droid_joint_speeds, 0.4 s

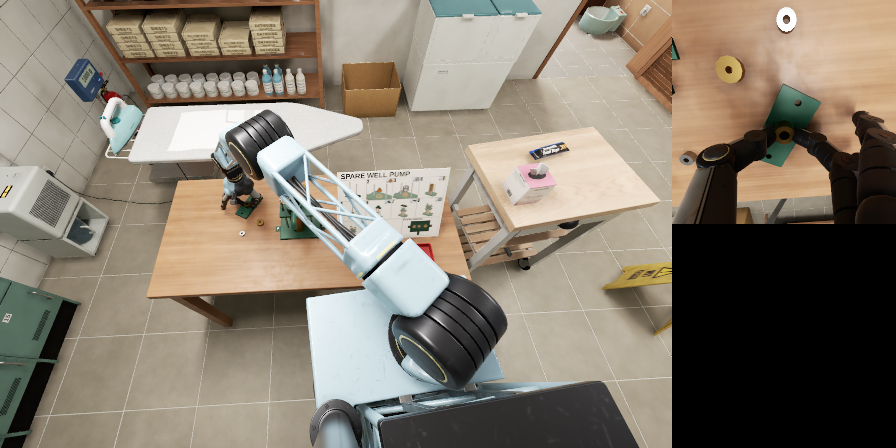R joints -35 80 -1 59 2 41 -44, 753 479 839, 1 2 -100, 22 98 2, 19, tips 0 -22 175, 30 98 176, 0 20 177, -30 107 171. Torso joints 745. Base. Camera 6 194 1879, 49 -7 -87, -15 -99 0

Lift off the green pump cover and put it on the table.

[0.00, 0.02, 0.00, -0.02, 0.00, 0.00, 0.00, 0.97, 0.000, 0.000, 0.000, 0.000, 0.000, 0.000, 0.000, 0.000, 0.000, 0.000, 0.000, 0.000, 0.000, 0.000, 0.000, 0.000]
